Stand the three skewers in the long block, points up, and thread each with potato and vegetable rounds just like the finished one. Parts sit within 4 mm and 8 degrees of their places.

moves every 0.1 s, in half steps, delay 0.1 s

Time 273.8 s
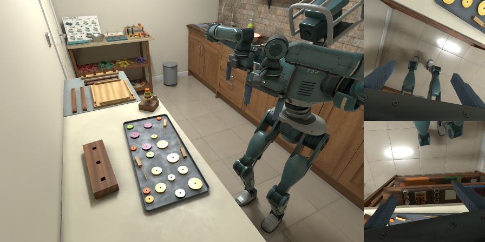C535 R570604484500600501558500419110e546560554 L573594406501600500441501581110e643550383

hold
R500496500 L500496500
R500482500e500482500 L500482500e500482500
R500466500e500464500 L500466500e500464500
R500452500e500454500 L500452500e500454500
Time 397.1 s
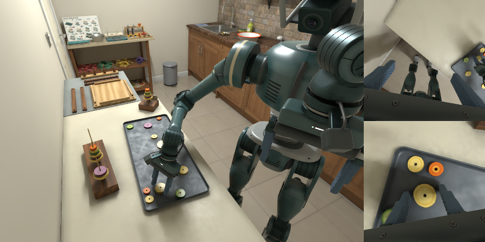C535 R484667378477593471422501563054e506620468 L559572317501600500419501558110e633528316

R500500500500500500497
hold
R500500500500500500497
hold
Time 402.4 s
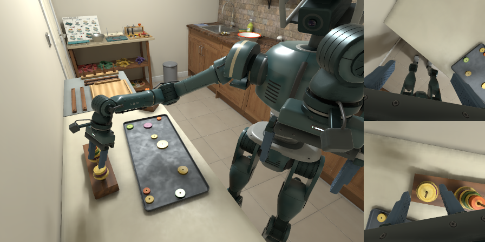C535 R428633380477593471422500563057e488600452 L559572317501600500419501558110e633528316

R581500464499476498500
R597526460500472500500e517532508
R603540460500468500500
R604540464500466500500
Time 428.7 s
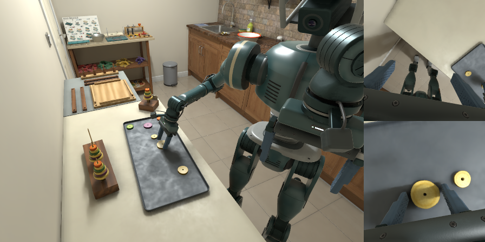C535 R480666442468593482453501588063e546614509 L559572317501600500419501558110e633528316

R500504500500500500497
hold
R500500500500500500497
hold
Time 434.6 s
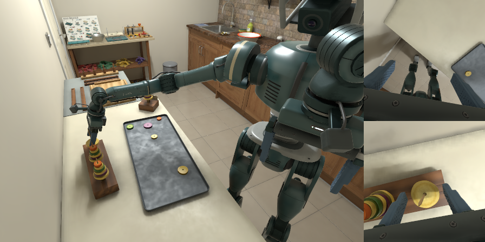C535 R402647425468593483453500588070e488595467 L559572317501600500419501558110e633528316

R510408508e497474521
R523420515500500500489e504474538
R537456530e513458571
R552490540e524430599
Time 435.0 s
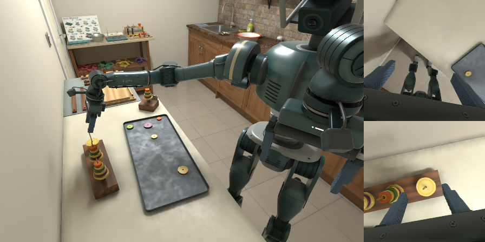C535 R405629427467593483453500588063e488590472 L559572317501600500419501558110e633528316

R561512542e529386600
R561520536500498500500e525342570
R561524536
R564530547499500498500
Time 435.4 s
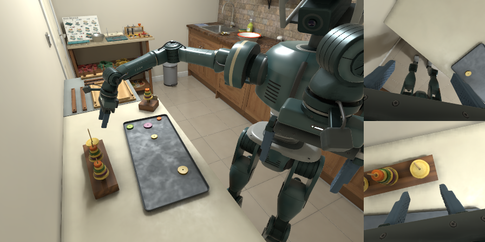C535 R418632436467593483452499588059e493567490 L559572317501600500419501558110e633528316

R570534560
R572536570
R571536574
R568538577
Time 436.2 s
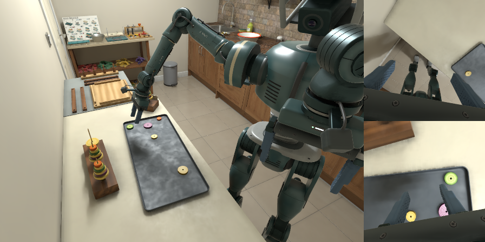C535 R446646466468593483453500588059e505536496 L559572317501600500419500558110e633528316

R548536580500500500500
R537538563
R522536536
R510526514
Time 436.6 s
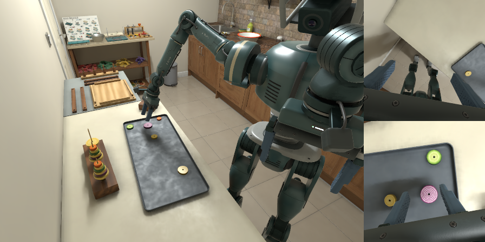C535 R455654481467593482453500588059e512539504 L559572317501600500419500558110e633528316

R501512504
hold
hold
R502502499
R502510499
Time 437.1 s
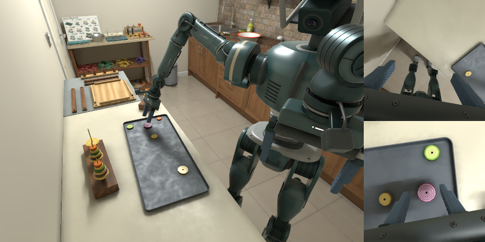C535 R455656482468593482453500588059e511541504 L559572317501600500419501558110e633528316

R500522500
R501540502
R501550502500502500497
R501542502
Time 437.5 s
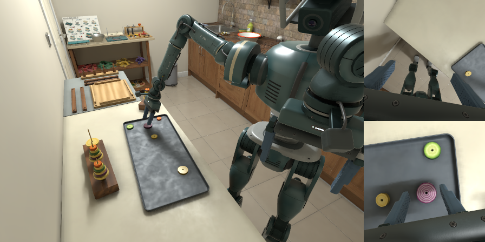C535 R456661482468593482453500588059e509544504 L559572317501600500419500558110e633528316

R501528502500500500497
R500512500
R501504502500500500497
hold
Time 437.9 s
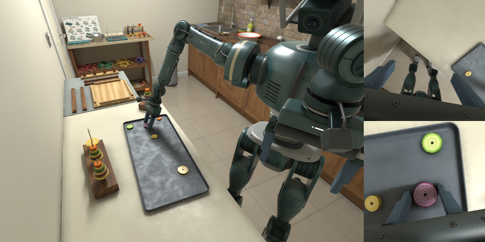C535 R456667482468593482453500588053e506549503 L559572317501600500419501558110e633528316

R498500501500500500497
hold
R500498500500500500497
hold
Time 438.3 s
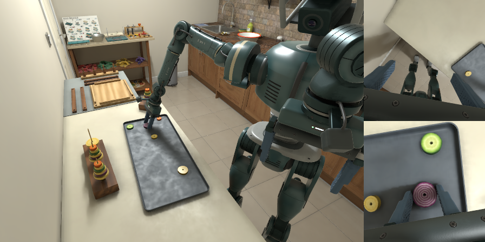C535 R456667482468593482453500588047e506549503 L559572317501600500419501558110e633528316

R500500500
R500500500500500500497
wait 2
R500484500
R498466499
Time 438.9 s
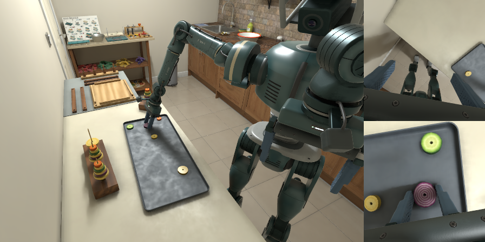C535 R456667482468593483453500588044e506549503 L559572317501600500419501558110e633528316

R490446494
R479436485
R456442468500502500500
R435454449500504500500e479492477
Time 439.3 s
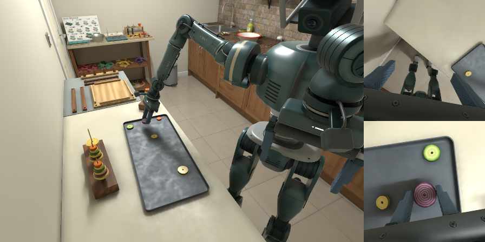C535 R453657481468593483453500588044e509542503 L559572317501600500419501558110e633528316

R423468437501508498500e468510473
R419470435501510498500e464520472
R420470432501514498500e464530474
R424468433501516496500
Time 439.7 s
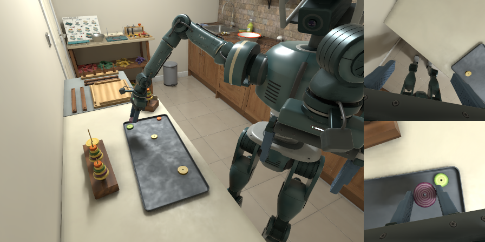C535 R438649469468594485458500591044e503543498 L559572317501600500419501558110e633528316

R427462428502518493500
R431456427502516493500
R437452426503510495500
R439448425
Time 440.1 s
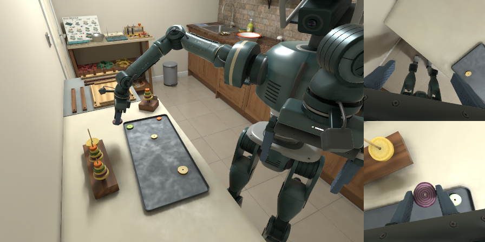C535 R423642454471595490469500595044e496554493 L559572317501600500419501558110e633528316

R440448423499490502500
R440452421496480507500e472602433
R447458423496476509500e471568421
R454466429497478511500
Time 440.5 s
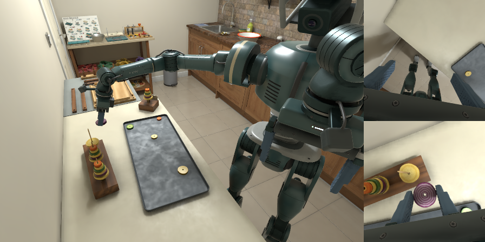C535 R410632438471595488464501593044e490578484 L559572317501600500419501558110e633528316

R468484449498484507500
R479498466499492504500
R490504484
R497502495
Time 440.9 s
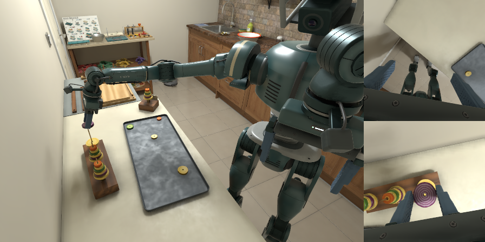C535 R403627426468593483453500588044e486584471 L559572317501600500419501558110e633528316

hold
hold
R500506500
R500514500
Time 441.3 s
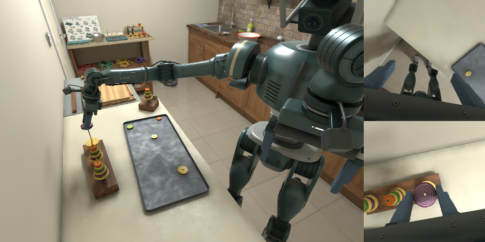C535 R402628425468593483453500588044e486585470 L559572317501600500419501558110e633528316

R500520500
R500522500
R500526500
R500534500
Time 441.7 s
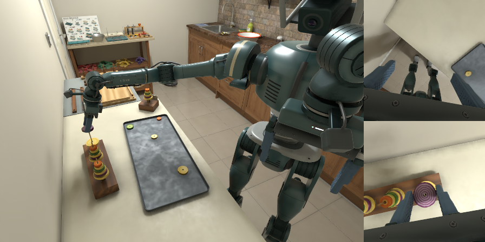C535 R402632425468593483453500588044e486586470 L559572317501600500419501558110e633528316

R500548500
R501560502
R501560502
R501550502
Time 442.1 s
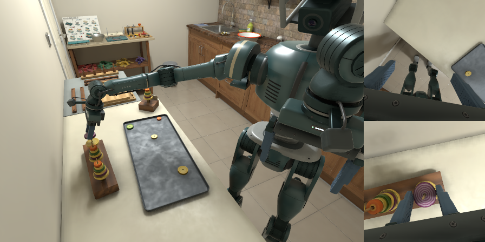C535 R402642425468593483453500588044e487589469 L559572317501600500419501558110e633528316

R500532500
R500518500500500500516
hold
R500502500
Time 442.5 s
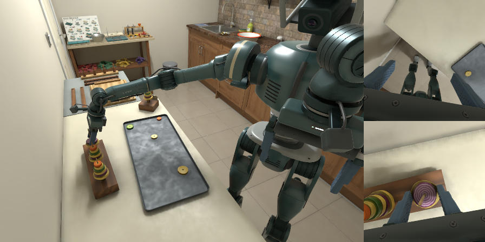C535 R402649425468593483453500588054e487591468 L559572317501600500419501558110e633528316

hold
hold
hold
R500484500
R500464500
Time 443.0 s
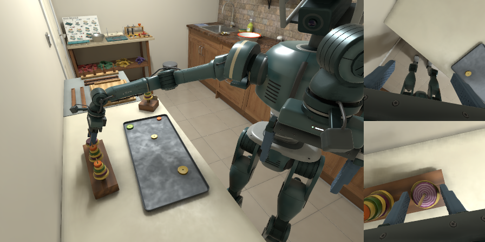C535 R403649425468593483453500588060e487591468 L559572317501600500419501558110e633528316

R500434500
R503414497500498500500
R518414489500496500500
R540432479502494499496
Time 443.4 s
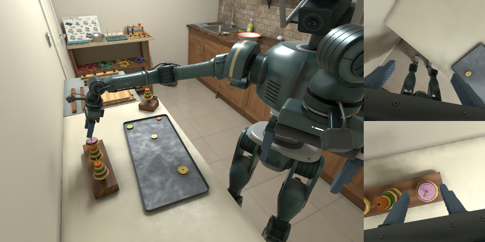C535 R403634425468593483452500588060e487587470 L559572317501600500419501558110e633528316

R566470468501490498500
R584502457501486498500
R595524452501484498500
R599530451501486496500
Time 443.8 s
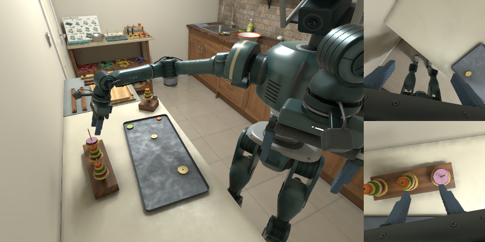C535 R418629418470594481445499584056e488582478 L559572317501600500419501558110e633528316

R599530453501486496500
R599530453499484496500
R601530459499484498500
R602530465501484498500
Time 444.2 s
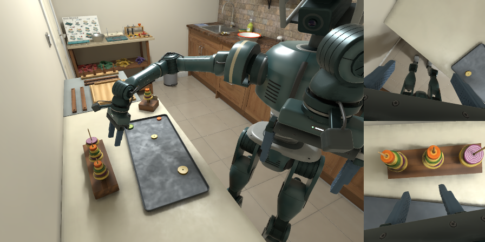C535 R439635408474594479437500578056e491579484 L559572317501600500419501558110e633528316

R604530470501484498500
R603530475501484498500
R603528483501484498500
R607530488501484496500
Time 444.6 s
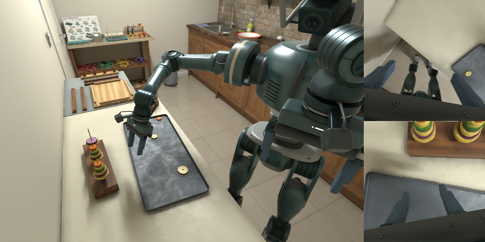C535 R461641402478595477428500570056e492577487 L559572317501600500419501558110e633528316

R606528493501486498500
R609528496501486498500
R609528498503484497500
R605528499503484497500
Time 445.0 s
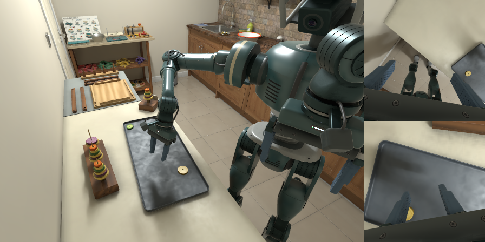C535 R484647401482595476421501562056e492577488 L559572317501600500419501558110e633528316

R599530501501486498500
R591530501501488498500
R560530501501492498500
R531530498
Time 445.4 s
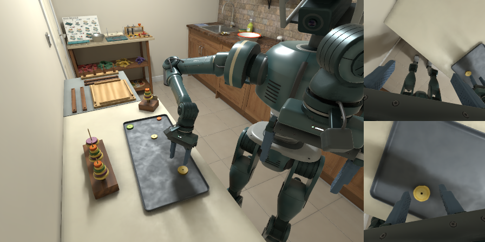C535 R504653401486596476416501554056e493584487 L559572317501600500419501558110e633528316

R508520500500498500500
hold
R500500500
hold
hold
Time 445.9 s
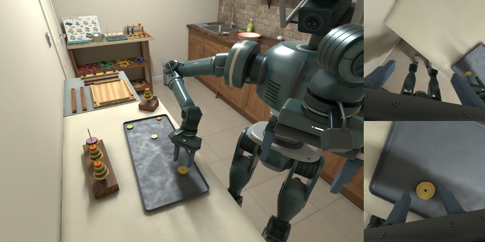C535 R506656401486596475415501553056e494588486 L559572317501600500419501558110e633528316

R500510500
R500522500
R500540500
R500548500500500500497
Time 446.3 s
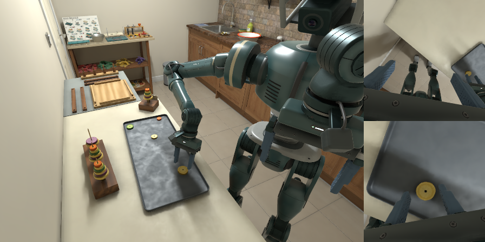C535 R506659401486596475415501552056e494590486 L559572317501600500419501558110e633528316

R502544499
R500528500500500500497
R500512500
R500504500500500500497
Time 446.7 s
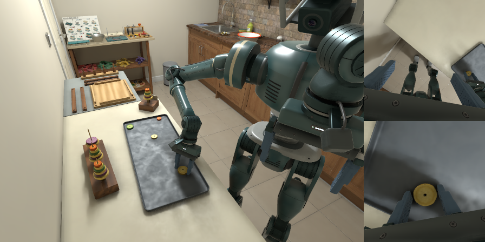C535 R506667401486596475415501553050e496594485 L559572317501600500419501558110e633528316

R500500500
R500500500500500500497
hold
R500500500500500500497
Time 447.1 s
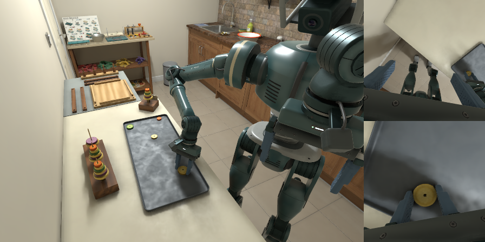C535 R506667401486596475415501552043e496595485 L559572317501600500419501558110e633528316

hold
hold
R500500500500500500497
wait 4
R500484500
R498466501
R486444504502502499500
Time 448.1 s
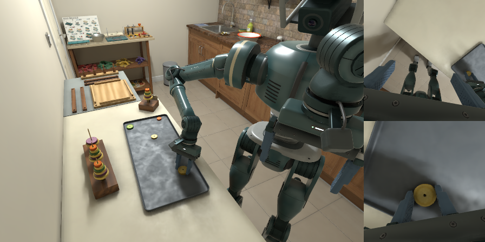C535 R506666401486596475415501553042e496594485 L559572317501600500419501558110e633528316

R473436509503506497500
R445444519511508493500
R422460525519510487500
R403472526525514483500
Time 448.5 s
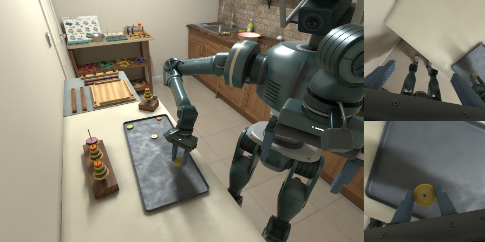C535 R500655403488597479417501555042e493584487 L559572317501600500419501558110e633528316

R399476527525516483500
R398476527521516484500
R398474529517518485500
R398472527511520489500
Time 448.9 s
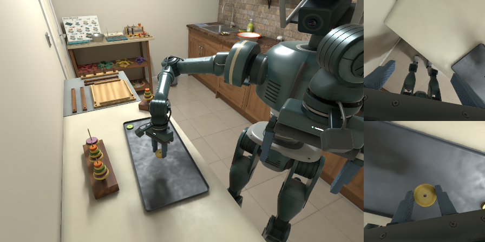C535 R479649409498600497423501564042e491583484 L559572317501600500419501558110e633528316

R399472525507520494500
R395470526501522502500
R395468526496522507500
R395464526491524515500
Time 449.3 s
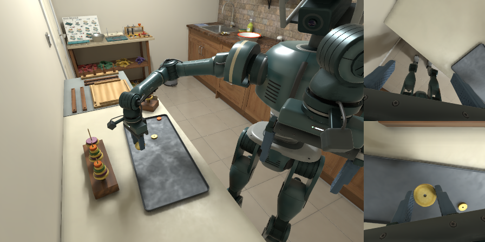C535 R457643414504600502434501575042e490585480 L559572317501600500419501558110e633528316

R395464524489524520500
R391464525487524522500
R390462523487522522500
R390464523489520521500
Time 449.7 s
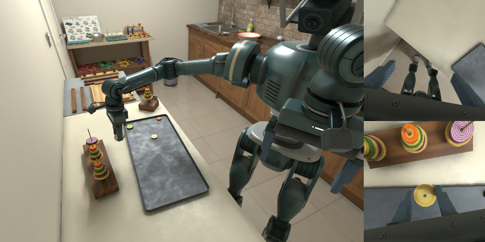C535 R435636419492599494447500585042e489583479 L559572317501600500419500558110e633528316

R392466522491520521500
R400470520494516516500
R413476515497514511500
R436490507498510507500
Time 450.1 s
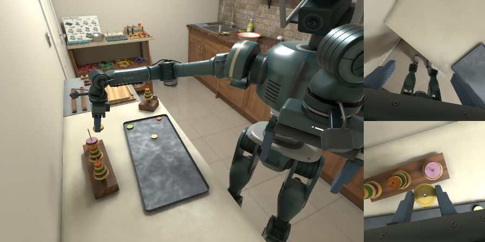C535 R412628424478597490460500591042e486584472 L559572317501600500419501558110e633528316

R457502503499506504500
R478506502
hold
hold
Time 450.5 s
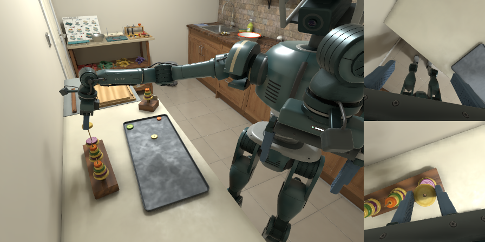C535 R402628425475596490464500593042e484584463 L559572317501600500419501558110e633528316

hold
R498508501501500502500
R498516499
R499520498
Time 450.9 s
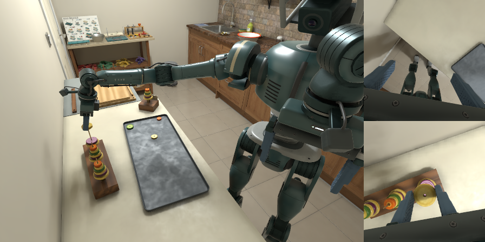C535 R402629425473596490464500593042e484584463 L559572317501600500419501558110e633528316

R500524500
R501538502
R500550500
R502558499
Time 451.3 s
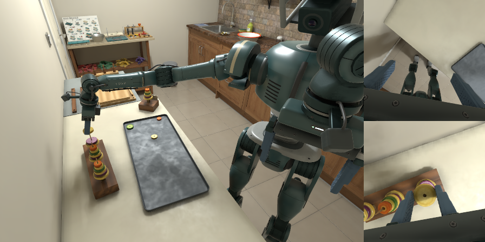C535 R402635425473596490464500593042e484586463 L559572317501600500419501558110e633528316

R502556499
R501544502
R500526500500500500516
hold
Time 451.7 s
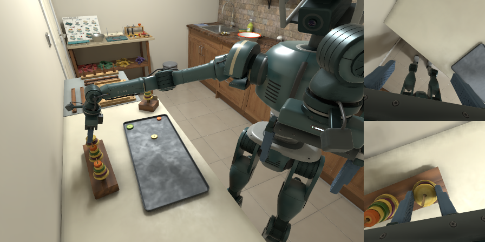C535 R402646425473596490464500593042e485590462 L559572317501600500419501558110e633528316

hold
hold
hold
hold
R500484500
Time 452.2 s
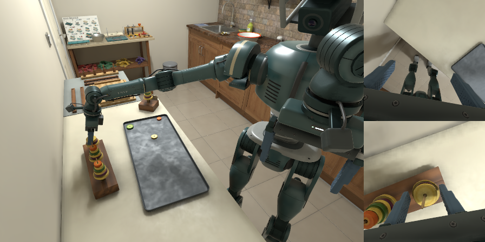C535 R402646425474596490464500593058e485590461 L559572317501600500419501558110e633528316

R500464500
R501434502
R506418507
R522428521
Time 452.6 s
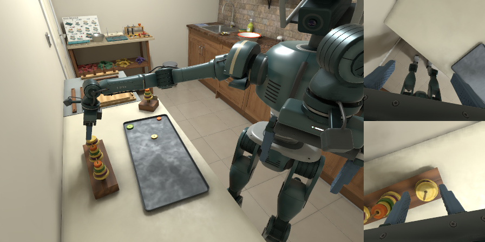C535 R402637425473596490464500593058e485588463 L559572317501600500419501558110e633528316

R541460537500502500500
R554498556
R563528566500500500494
R566544571
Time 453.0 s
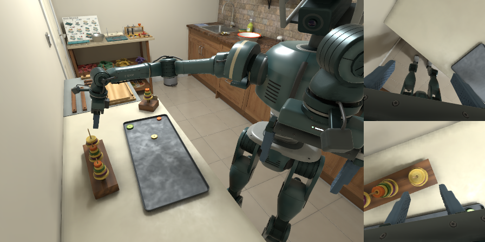C535 R411631435473596491465499594058e488581478 L559572317501600500419501558110e633528316

R566548576e534366566
R557548584
R547546593
R536546596
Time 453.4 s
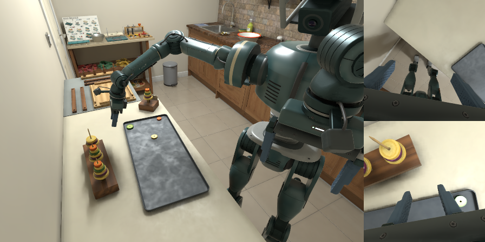C535 R424641452473596490465500594052e495557493 L559572317501600500419500558110e633528316

R526546599
R519546596
R516544591
R510542561
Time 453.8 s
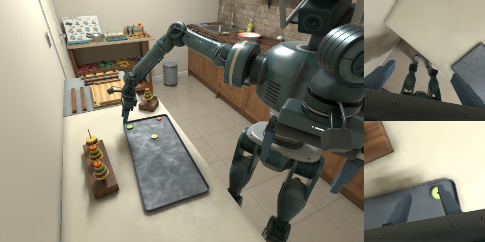C535 R430650472473596490465500594052e499549496 L559572317501600500419500558110e633528316

R506536531
R503524510
hold
R500500500
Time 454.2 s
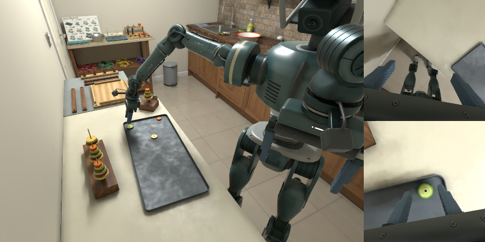C535 R431657479473596490465500594052e499552497 L559572317501600500419501558110e633528316

hold
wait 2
R500512500
R500524500
R500542500
